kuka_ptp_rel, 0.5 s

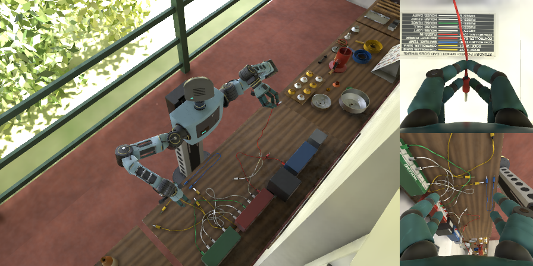R joints 64 117 -52 122 122 -91 -159, 298 -409 1137, 5 26 -96, -98 17 0, 88, tips 19 -52 131, 19 52 131, -19 52 131, -19 -52 131. L joints 119 69 -52 136 87 -103 -27, 379 233 1388, 88 1 -47, -1 100 0, 0, tips 19 6 130, 19 -4 131, -19 -12 131, -19 12 131. Torso joints 757. Base. Camera 780 -662 2594, -40 35 -85, 71 70 -5

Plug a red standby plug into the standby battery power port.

R: GRIP(88.4)
L: PTP_REL {A1 2.09, A2 -1.45, A3 1.84, A4 -0.53, A5 0.16, A6 -1.60, A7 0.53}
